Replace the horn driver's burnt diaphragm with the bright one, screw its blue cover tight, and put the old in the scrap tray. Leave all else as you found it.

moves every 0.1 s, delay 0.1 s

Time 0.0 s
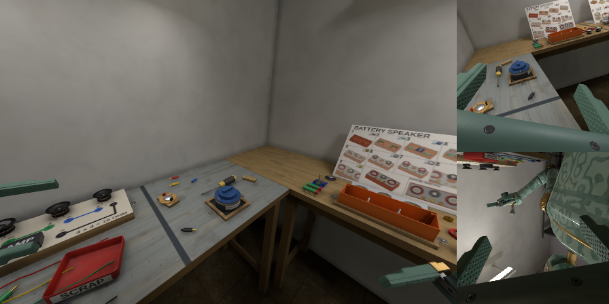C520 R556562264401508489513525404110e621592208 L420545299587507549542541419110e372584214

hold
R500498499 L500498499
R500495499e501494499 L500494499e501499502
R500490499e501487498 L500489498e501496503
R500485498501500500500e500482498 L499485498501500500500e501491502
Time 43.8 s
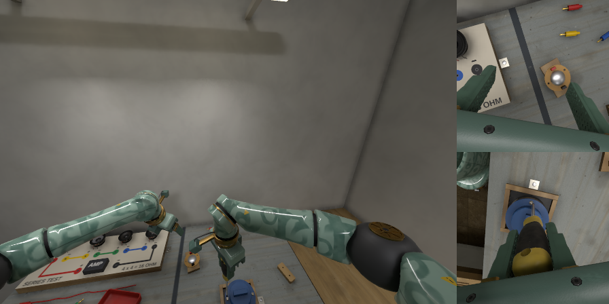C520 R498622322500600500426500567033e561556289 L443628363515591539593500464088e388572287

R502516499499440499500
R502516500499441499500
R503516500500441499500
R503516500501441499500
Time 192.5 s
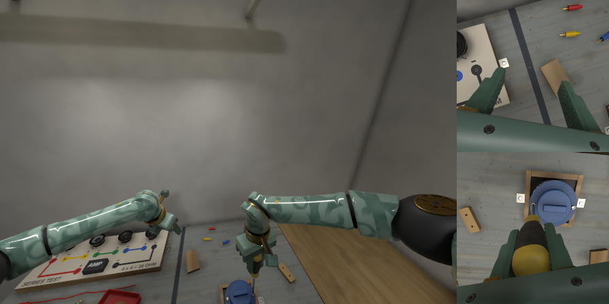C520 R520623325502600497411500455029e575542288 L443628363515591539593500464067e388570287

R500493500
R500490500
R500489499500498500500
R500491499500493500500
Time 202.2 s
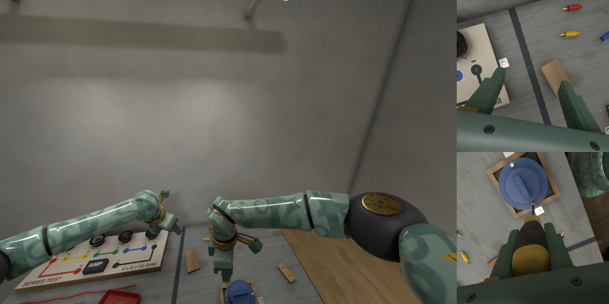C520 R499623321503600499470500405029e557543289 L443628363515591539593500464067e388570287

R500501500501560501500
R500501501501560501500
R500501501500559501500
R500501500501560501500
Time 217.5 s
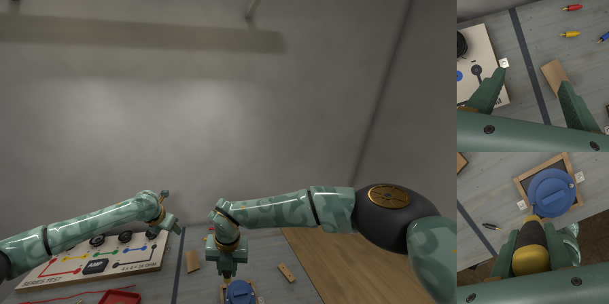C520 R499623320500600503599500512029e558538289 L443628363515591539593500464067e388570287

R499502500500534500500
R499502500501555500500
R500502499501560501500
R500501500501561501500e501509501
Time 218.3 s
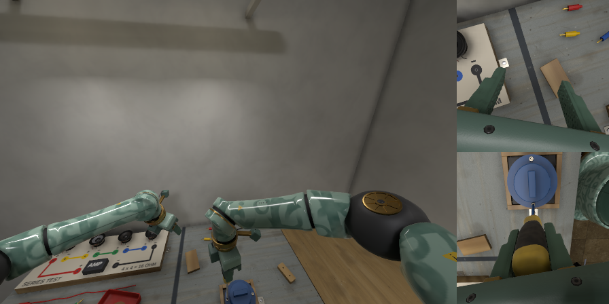C520 R499623320503600501525500403029e557541289 L443628363515591539593500464067e388570287

R500501500501561501500
R500501500501560501500
R500501500501560501500
R500501500501560501500
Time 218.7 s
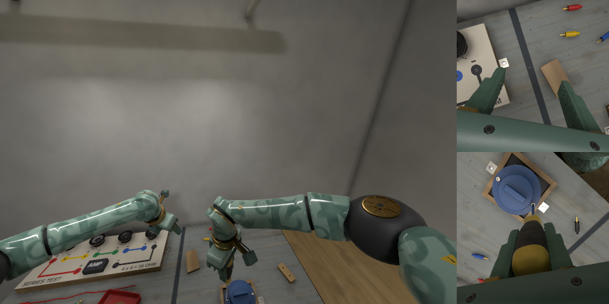C520 R499623321503600499440501420029e557543289 L443628363515591539593500464067e388570287

R500501501500559501500
R500502501500560501500
R500502500501559501500
R500502499501560501500
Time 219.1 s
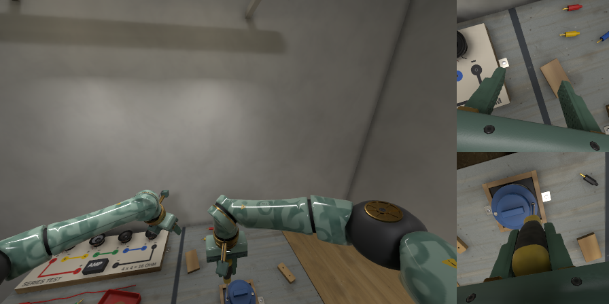C520 R499623321500600497400501507029e559547289 L443628363515591539593500464067e388570287

R500502500501560501500
R500502500500560501500
R501502500500560501500
R501502500501561501500
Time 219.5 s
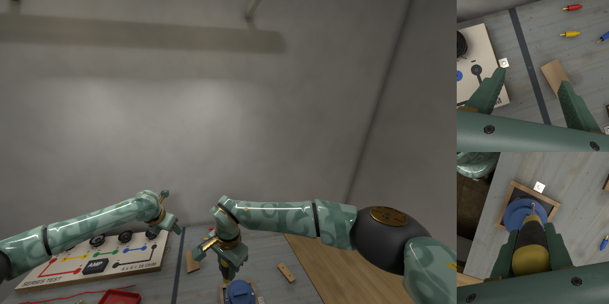C520 R499623321498600498434500575029e561549289 L443628363515591539593500464067e388570287

R500502499500560501500
R500502500500560500500
R500502500500556500500
R501502499500535501500
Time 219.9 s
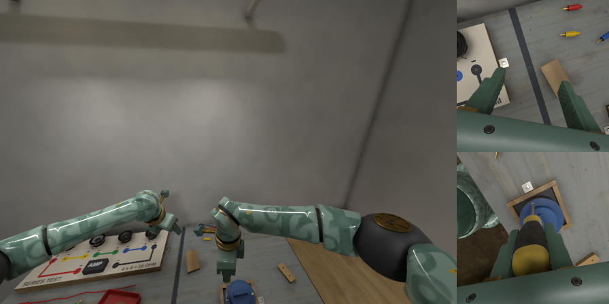C520 R499623321498600501516500599029e563552289 L443628363515591539593500464067e388570287

R501502499500513501500
R500502500500503500500
hold
R500501499
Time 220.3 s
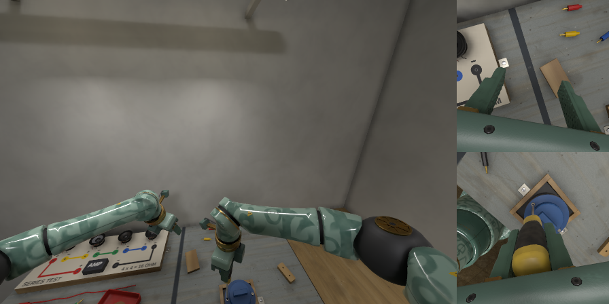C520 R499623321498600501536500593029e563554289 L443628363515591539593500464067e388570287

R501499499
R501498500500496500500
R500497500500476500500
R500497500500453499500
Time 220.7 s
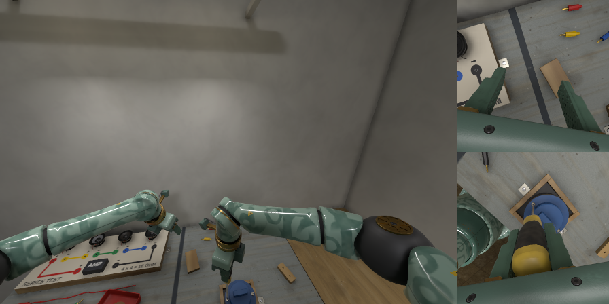C520 R499622321497600501522500598029e564553289 L443628363515591539593500464067e388570287

R500499500500442499500
R500499500500441499500
R500499500500441500500
R500499500500441500500
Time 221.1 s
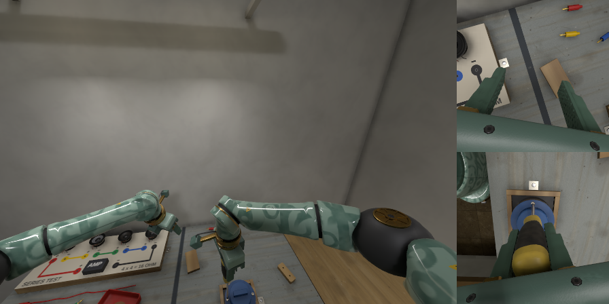C520 R499622321498600499439500579029e562549289 L443628363515591539593500464067e388570287

R500499499500441499500
R499499499500441499500
R499499500500441500500
R500500500500441500500
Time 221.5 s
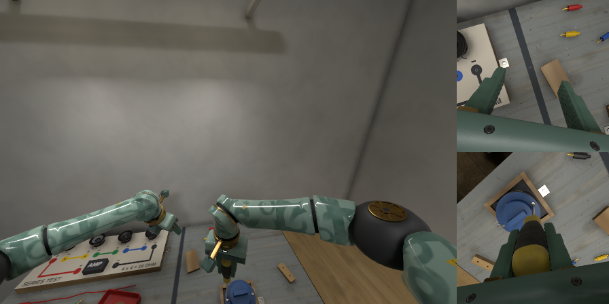C520 R499622321500600498401500514029e560546289 L443628363515591539593500464067e388570287

R500499500500440499500
R500499499500441499500
R499499499500441500500
R500499499500442500500
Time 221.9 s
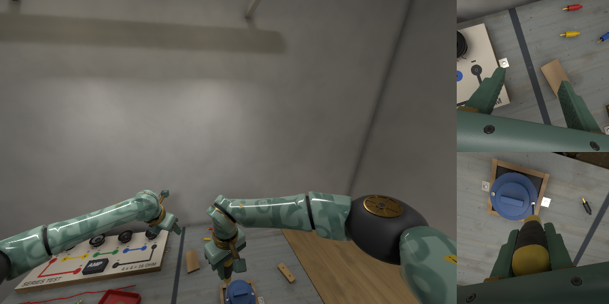C520 R499622321502600499427501431029e557543289 L443628363515591539593500464067e388570287

R500500499500441499500
R500500499500441499500
R500499500500441499500
R501499500499441500500
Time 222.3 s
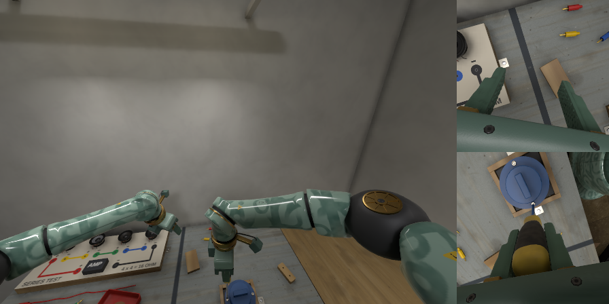C520 R499622320503600501507501400029e556541289 L443628363515591539593500464067e388570287

R501499499499441500500
R501499499500441499500
R500499500500442499500
R500500500500440499500
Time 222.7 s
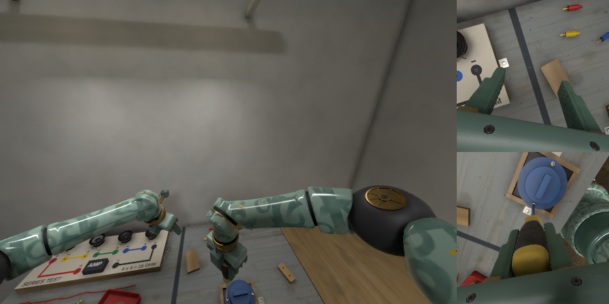C520 R499622320501600503588500452029e557539289 L443628363515591539593500464067e388570287

R501501499500440499500
R501501499499445499500
R500502500499466500500
R500503500500488500500
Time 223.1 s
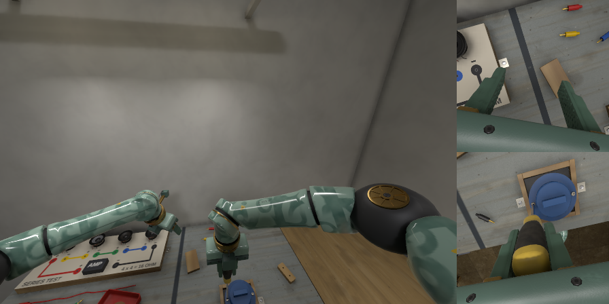C520 R499623321499600502597500523029e557538289 L443628363515591539593500464067e388570287

hold
hold
R500503500500500500500
hold
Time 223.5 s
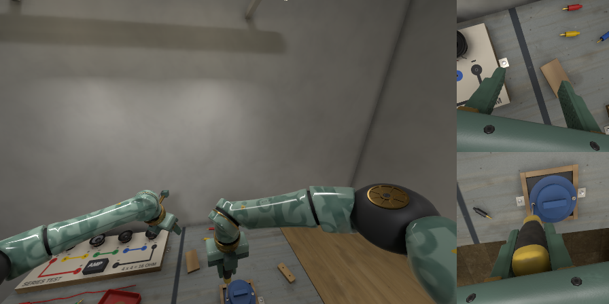C520 R499623321500600503597500526029e557538289 L443628363515591539593500464067e388570287

hold
R500503499501520500500
R500503499501540500500
R500503500500547501500
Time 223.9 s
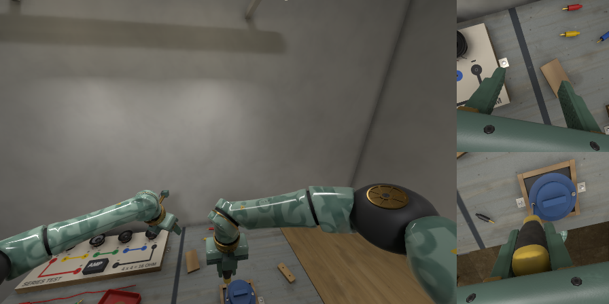C520 R499623320500600503600499507029e557538289 L443628363515591539593500464067e388570287

R500503500500549501500
R500503500501549501500e501509501
R500503500501548501500
R500503500500549501500
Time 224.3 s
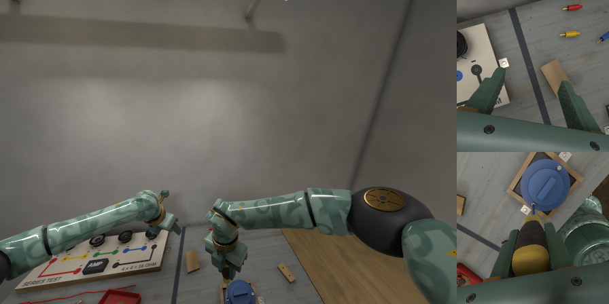C520 R499623321502600502574500433029e557540289 L443628363515591539593500464067e388570287

R500502500500548501500
R500503499501548501500
R500503500501548501500
R500503500500548501500
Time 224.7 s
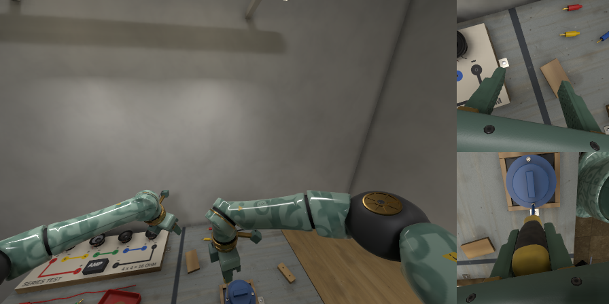C520 R499623321503600501521500402029e557542289 L443628363515591539593500464067e388570287

R499503500500548501500
R499503500501549501500
R500503500501548501500
R500503500501549501500
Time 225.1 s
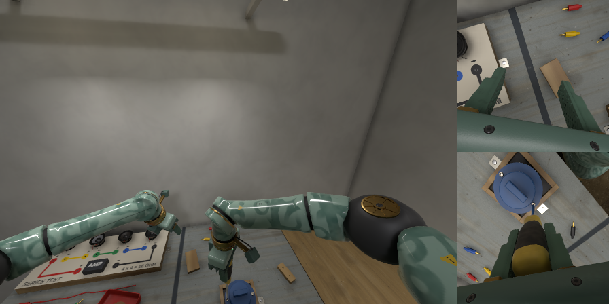C520 R499623321503600499445501417029e557544289 L443628363515591539593500464067e388570287

R500503501501549501500
R500503501500550501500
R500503500501548501500
R500503500501537501500
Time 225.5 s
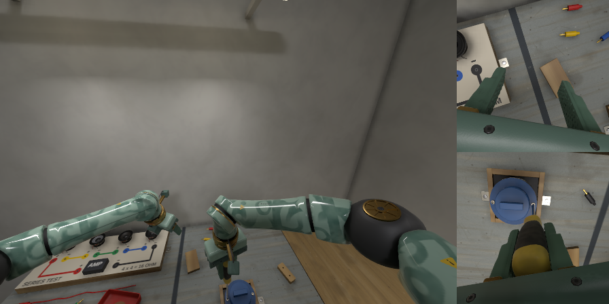C520 R499623321502600497407501463029e558545289 L443628363515591539593500464067e388570287

R500500501499485500500
hold
hold
hold
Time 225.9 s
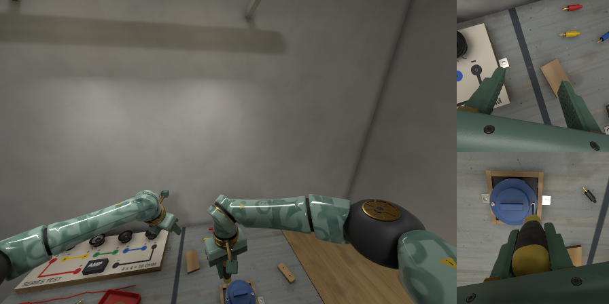C520 R499623321502600496409500459029e558546289 L443628363515591539593500464067e388570287

hold
R501500499501503500500
R501500498502507501500
hold
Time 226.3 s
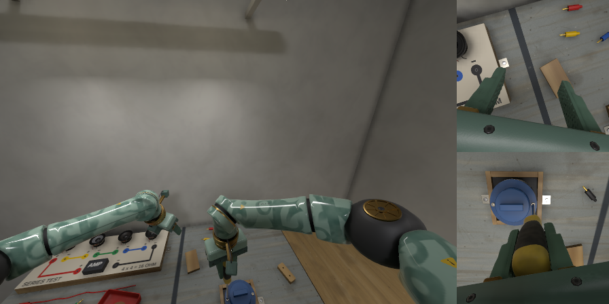C520 R499623320501600498407500464029e559545289 L443628363515591539593500464067e388570287

R501500500500502500500
R500500500
hold
R500499499 L501499499500499500500
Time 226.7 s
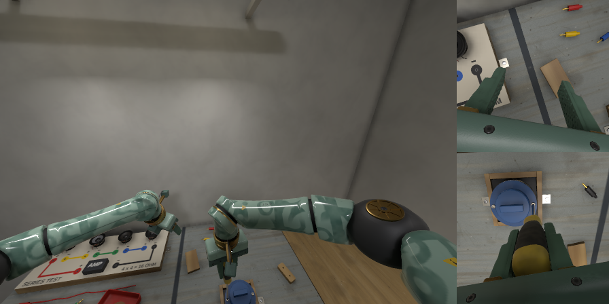C520 R499623320501600498406500466029e559546289 L443628363515591539593500464067e388570287

R501496499 L503499498498496497500
R500493500 L505498498496491494497
R500490500 L508496496493482490500
R500490499500499500500 L512495494491474486500
